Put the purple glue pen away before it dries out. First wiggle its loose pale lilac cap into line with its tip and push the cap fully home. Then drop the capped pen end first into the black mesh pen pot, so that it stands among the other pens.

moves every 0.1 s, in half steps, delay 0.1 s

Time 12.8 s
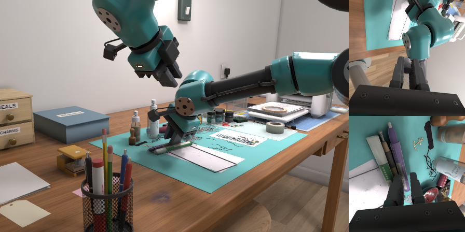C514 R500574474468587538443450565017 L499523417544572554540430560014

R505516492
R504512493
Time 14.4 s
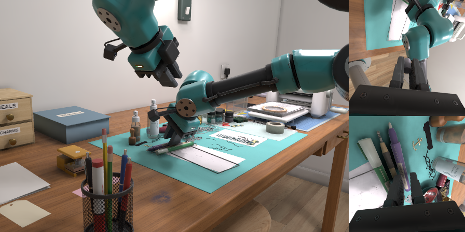C514 R500574474467586538443449565016 L499523417544572554540430560014

hold
hold
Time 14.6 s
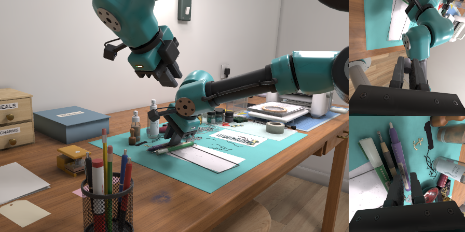C514 R500574474467587538443450565017 L499523417544572554540430560014

hold
hold
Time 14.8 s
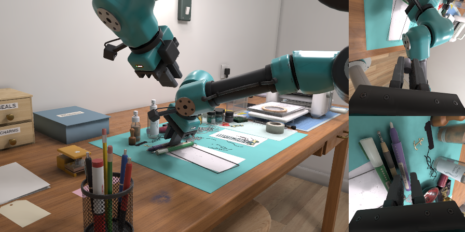C514 R500574474468587538443450565017 L499523417544572554540430560014

R501516498
R501508498
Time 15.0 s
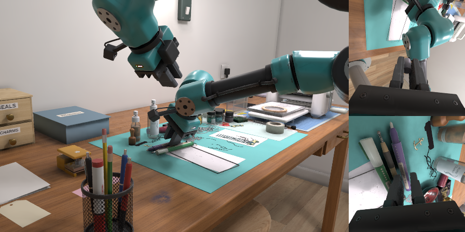C514 R500574474468587537443450565017 L499523417544572554540430560014

R501500498
R500492500502500501500
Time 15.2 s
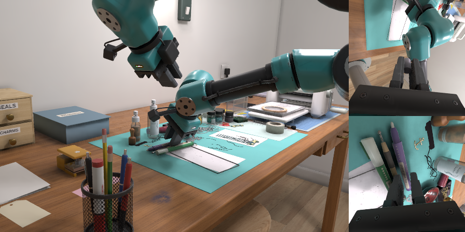C514 R500574474468587537443451566018 L499523417544572554540430560014

R500488500503500502500
R499488502502498504500
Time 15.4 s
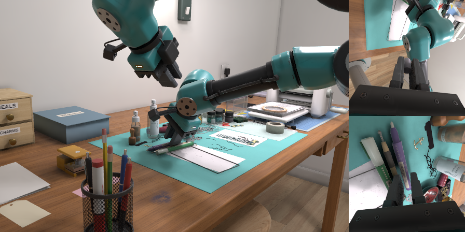C514 R500573474468587538443450565018 L499523417544572554540430560014

R496494502502498504500
R494498506502500504500
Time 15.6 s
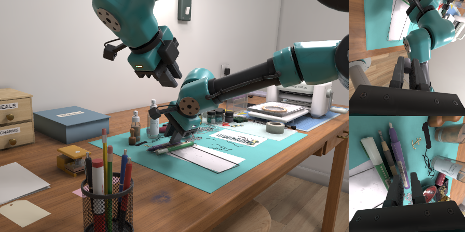C514 R500572474466586538443449564018 L499523418544572554540430560014

R494506506503500502500
R497510505503500502500
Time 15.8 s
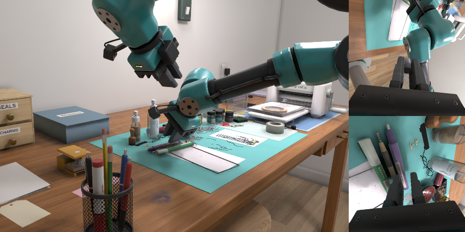C514 R499572475465585539444447564018 L499523417544572554540430560014

R498508503
R498506503
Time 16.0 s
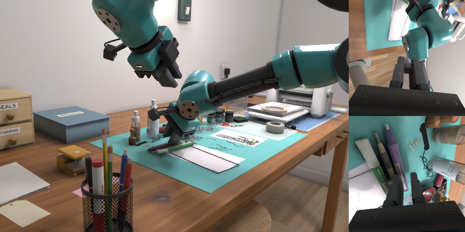C514 R499573475464584540444446563018 L499523417544572554540430560014

hold
hold
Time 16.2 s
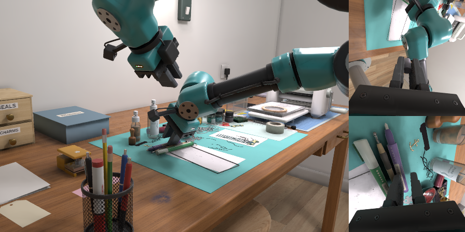C514 R499574475464584540444446563018 L499523417544572554540430560014

hold
hold
R499502502
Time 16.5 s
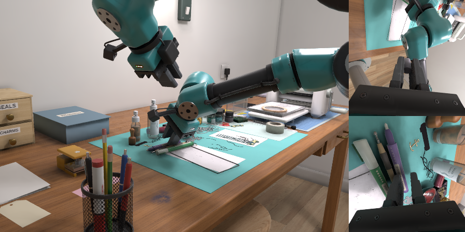C514 R499574475464584540444446563018 L499523417544572554540430560014

R498504503
hold
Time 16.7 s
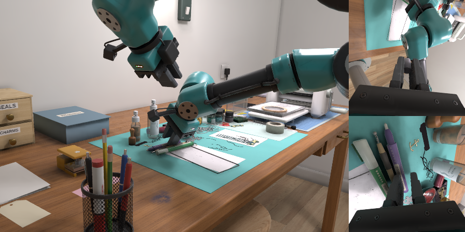C514 R499574476464584540444446563018 L499523417544572554540430560014

hold
R501504498
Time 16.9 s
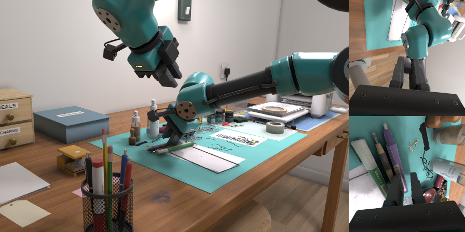C514 R499574476464584540444446563018 L499523417544572554540430560014

hold
R502506497498500499500
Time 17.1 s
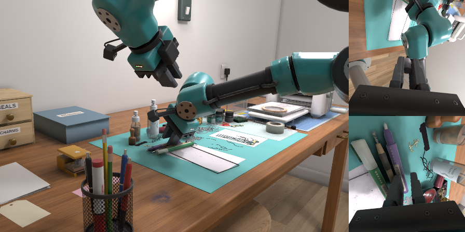C514 R499574476464584540444446563018 L499523417544572554540430560014

R502508497
R502510497498500496500
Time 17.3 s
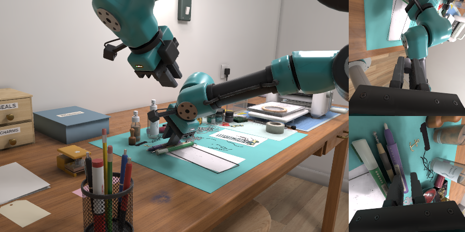C514 R499574475464584540444446563018 L499523417544572554540430560014

R503512495496500495500
R503516495
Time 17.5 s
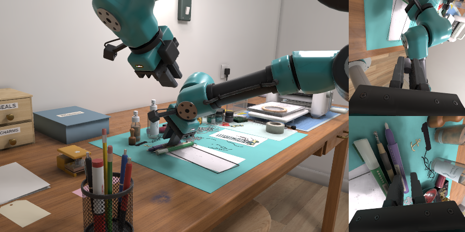C514 R499575475465585539444447564018 L499523417544572554540430560014

R502518497497500498500
hold
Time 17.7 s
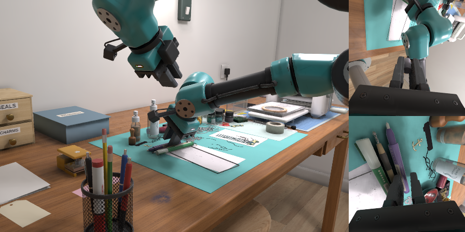C514 R499575475466586538443449564017 L499523417544572554540430560014

R502518497
hold
